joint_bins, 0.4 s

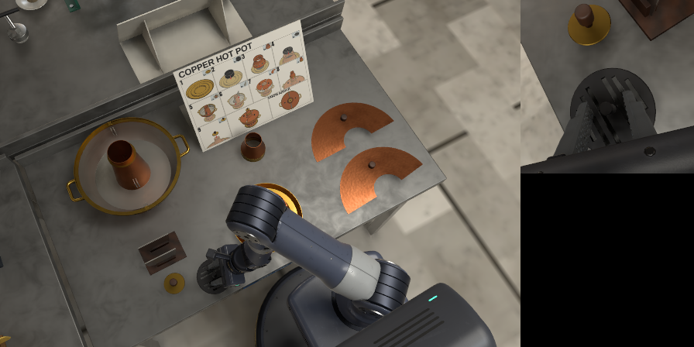R joints -41 61 115 143 29 5, 316 315 771, 14 52 -84, 96 -27 0, 38. Torso joints 541. Base. Camera 56 339 2195, 32 -19 -93, -45 -89 3

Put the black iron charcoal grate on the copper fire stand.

128 128 128 128 128 128 0 128 128 128 128
